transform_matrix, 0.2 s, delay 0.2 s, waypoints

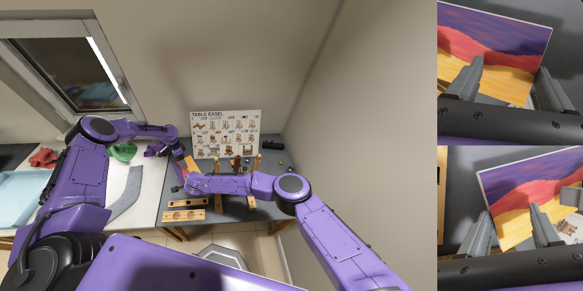R 433 231 78, 39 32 -86, 58 64 50, 53. L 533 330 77, -13 -22 -97, 69 68 -25, 72. Base. Camera 126 16 788, 63 15 -77, 23 -97 0
right matrix: -0.711 0.585 0.391 0.433 0.701 0.635 0.324 0.231 -0.059 0.505 -0.861 0.078; gripper: 0.053
left matrix: -0.709 0.692 -0.134 0.533 0.702 0.677 -0.219 0.330 -0.061 -0.250 -0.966 0.077; gripper: 0.072
base: 0.000 0.000 0.000

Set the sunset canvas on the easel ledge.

right matrix: -0.779 0.308 0.546 0.415 0.580 0.685 0.441 0.250 -0.238 0.661 -0.712 0.131; gripper: 0.050
left matrix: -0.778 0.619 -0.106 0.496 0.580 0.642 -0.502 0.358 -0.243 -0.452 -0.858 0.124; gripper: 0.070
base: 0.000 0.000 -0.001
